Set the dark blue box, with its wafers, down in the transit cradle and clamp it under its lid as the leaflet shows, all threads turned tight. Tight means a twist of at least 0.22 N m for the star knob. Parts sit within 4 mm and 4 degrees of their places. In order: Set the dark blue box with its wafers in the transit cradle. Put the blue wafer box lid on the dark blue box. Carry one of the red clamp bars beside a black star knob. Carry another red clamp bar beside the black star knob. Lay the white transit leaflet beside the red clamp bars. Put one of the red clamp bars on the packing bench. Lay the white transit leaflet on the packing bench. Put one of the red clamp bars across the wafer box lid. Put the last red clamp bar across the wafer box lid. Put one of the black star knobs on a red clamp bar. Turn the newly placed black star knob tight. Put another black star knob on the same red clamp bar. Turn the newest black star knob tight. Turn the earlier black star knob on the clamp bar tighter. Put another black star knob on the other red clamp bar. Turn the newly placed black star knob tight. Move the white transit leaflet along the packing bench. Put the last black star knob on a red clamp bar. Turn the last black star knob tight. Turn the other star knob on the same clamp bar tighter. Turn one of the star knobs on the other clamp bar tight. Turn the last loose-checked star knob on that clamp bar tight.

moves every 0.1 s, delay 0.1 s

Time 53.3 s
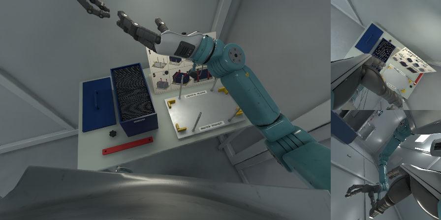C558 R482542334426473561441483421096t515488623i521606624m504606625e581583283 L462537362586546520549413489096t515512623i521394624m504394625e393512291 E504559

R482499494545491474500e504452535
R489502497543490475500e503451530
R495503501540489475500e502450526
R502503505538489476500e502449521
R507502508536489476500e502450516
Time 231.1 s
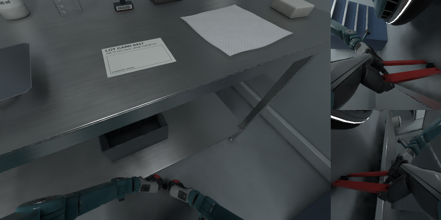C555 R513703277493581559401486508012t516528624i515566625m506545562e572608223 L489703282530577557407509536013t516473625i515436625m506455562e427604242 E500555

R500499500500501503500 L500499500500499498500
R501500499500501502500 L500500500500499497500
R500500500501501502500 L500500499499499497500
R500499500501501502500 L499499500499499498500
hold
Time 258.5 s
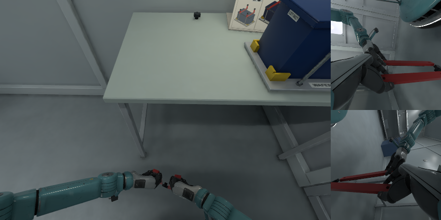C555 R513673277486578560404474512012t516529624i515566625m506545562e591601210 L489673283536575555408521532013t514473624i515435625m506455562e400593243 E500555

R500484500 L500484500
R500484500 L500484500
R500484499 L500484500
R500485499 L500485500
R500485500 L500485500
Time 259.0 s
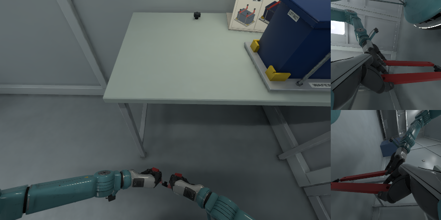C555 R513665277486578560404474512012t515529624i515566625m506545562e594600207 L489665282536575556408521532013t514473624i515435625m506455562e396589245 E500555

R500485501 L500485499
R500485500 L500485500
R500486499 L500486500
R500487500 L500487500
R500487500 L500487500
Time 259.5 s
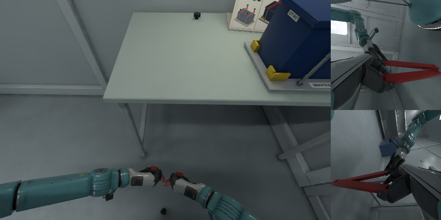C555 R513658277486578560404473512012t518529624i515566625m506545562e596598206 L489658282536575555408521532013t516473625i515435625m506455562e393586246 E500555

R500488500t500515496i503484495 L500488500
R500488500 L500488500t501481494
R500490500 L500489500
R500491500 L500492500
R500492500 L500493500
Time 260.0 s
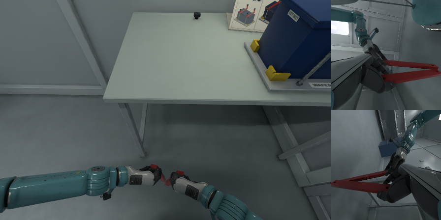C555 R513652277486578561404473512012t517528625i516566625m506545562e597597205 L489652282536575555408521532012t516472624i515435625m506455562e390583248 E500555

R500493500 L500493500
R500494500 L500493500t500482495
R500494500 L500493500
R500493500 L500493500
R500493500 L500493499
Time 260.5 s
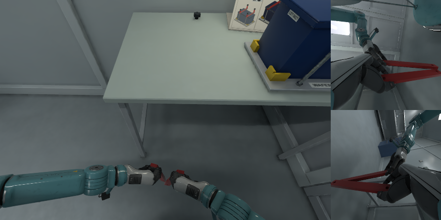C555 R513649277486578561404473512012t517528625i516566625m506545562e598597205 L489649282536575555408521532012t516472624i515435625m506455562e389581249 E500555

R500493499t500516495 L500494499
R500494499 L500494500
R500496500
hold
hold
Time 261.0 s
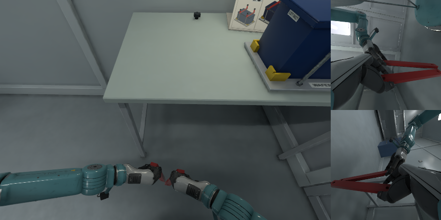C555 R513646277486578561404473512012t517528624i516566625m506545562e598596204 L489646282536575555408521532012t515472624i515435625m506455562e388580250 E500555

hold
hold
hold
R501499500
hold
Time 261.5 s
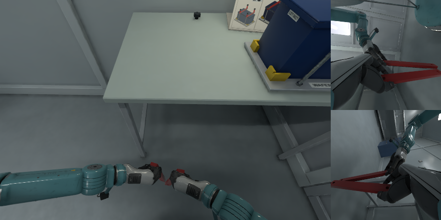C555 R513646277486578561404473512012t517528624i516566625m506545562e598596204 L489646282536575555408521532012t515472624i515435625m506455562e388580249 E500555

hold
hold
E500508
E500528
Lt500482494i503516495 E500549
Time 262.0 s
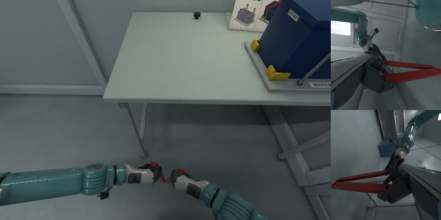C555 R513646277486578561404473512012t516528624i516566625m506545562e599596204 L489646283536575555408521532012t515472624i515435625m506455562e388580250 E500555

E500556
E500542
hold
hold
hold
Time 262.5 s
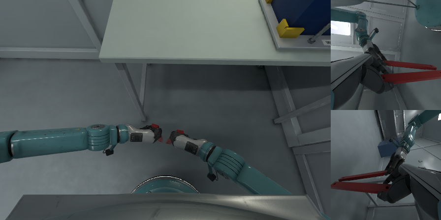C568 R513642281486578561404473512012t516528624i516566625m506545562e599592209 L489642287536575555408521532012t514472624i516435625m506455562e388576254 E500568

hold
hold
hold
E501500
E512495
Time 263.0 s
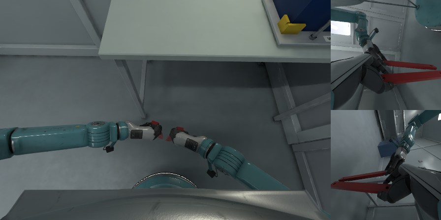C568 R513642282486578561404473512012t516528624i516566625m506545562e599592209 L489642287536575555408521532012t514472624i516435625m506455562e388576254 E500569

E535485
E565472
E596459
Rt500516496i502484495 E623447
Lt502483495 E643439
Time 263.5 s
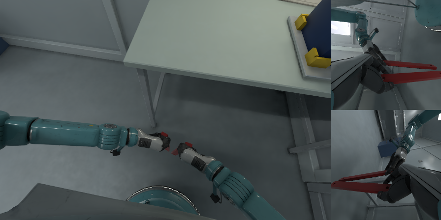C561 R526644273504578562412473540012t516528624i516566625m506545562e587594178 L505644285551575542421521558012t514472624i516435625m506455562e399578284 E517561

E655434
E658433
E651435
E636442
E613451
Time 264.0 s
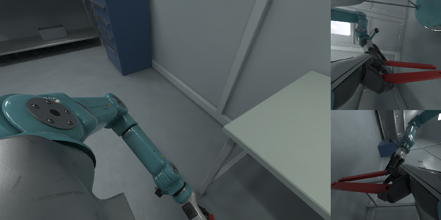C541 R548651235549578539470473592012t515528625i516566625m506545562e519601127 L543651260566575491489521597012t515472624i516435625m506455562e470585336 E565541

E584464
E550478
hold
hold
hold
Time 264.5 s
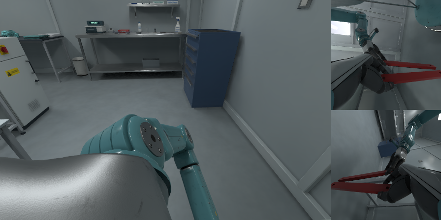C532 R548655216559578519504473596012t515528625i516566625m506545562e482605125 L551655241558575468524521595012t515472624i516435625m506455562e510589339 E585532

hold
hold
hold
R500500500499500500500 L500499501501500500500
R500499499498500500500 L500499501502500500500t503483495
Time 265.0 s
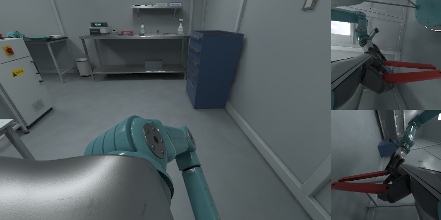C532 R548655216559578518505474596012t515528625i516566625m506545562e481605126 L551655241558575468525521594012t515472624i516435625m506455562e511589339 E586532

R500499499497501500500 L500499502503499499500
R499499498496501501500 L500499502504499499500
R499499498496501501500 L499499502505499499500
R499499498495501501500 L500499502505499499500
R498499497494501501500 L499499504505499499500
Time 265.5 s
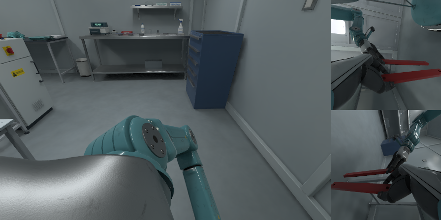C532 R548655215559580512507480598012t515528625i516566625m506545562e480606127 L551655242559576474524514596012t516472624i516435625m506455562e513588339 E586532

R498499495494501501500 L500498507506499499500
R497499487 L502499514
R496499480e495489485 L503500520
R496499477e495487482 L504499522
R496500479 L504499521
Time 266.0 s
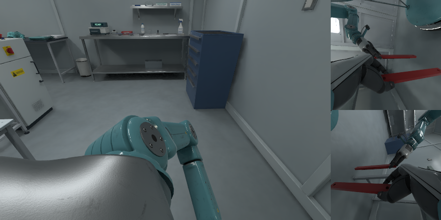C532 R546655207558581507508486599012t516528625i516566625m506545562e477603123 L553655250560577479523508597012t517472624i516435625m506455562e512583343 E586532

R497500482 L503499518
R498499485 L502499515
R498500488499500500500t502516495 L502500512
R498500491 L502500509
L501500505t500482495
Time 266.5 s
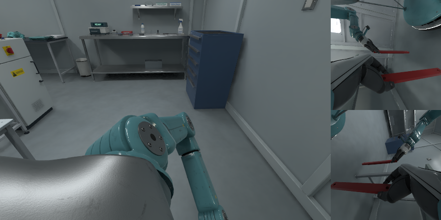C532 R545655199558581506508487599012t516528625i516566625m506545562e477597117 L554654257560577479523508597012t517472624i516435625m506455562e510578346 E586532

L500499502
hold
hold
E499501
E486506
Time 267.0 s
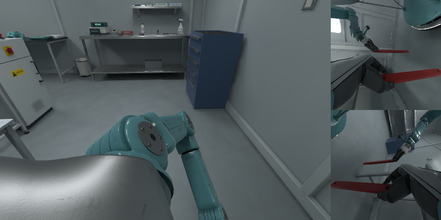C532 R545655199558581506508487599012t516528624i516566625m506545562e477597117 L554654258560577479523508597012t516472624i516435625m506455562e510578347 E586532

E463515
E432527
E401539
E375550
E356557
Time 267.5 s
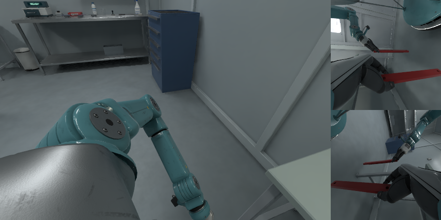C539 R551652215553581524477487596012t516528624i516566625m506545562e511594116 L541651274564577499492508599012t516472624i516435625m506455562e473575345 E568539

E345561
E342562
E349560
E366553
E390544
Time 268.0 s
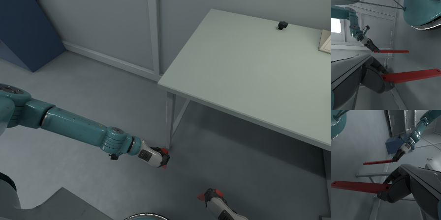C559 R541645264515581556410487542012t516528624i516566625m506545562e594587172 L489644293540577549417508556012t516472624i516435625m506455562e390568283 E516560

E420532
Lt499483495 E453519
hold
hold
hold
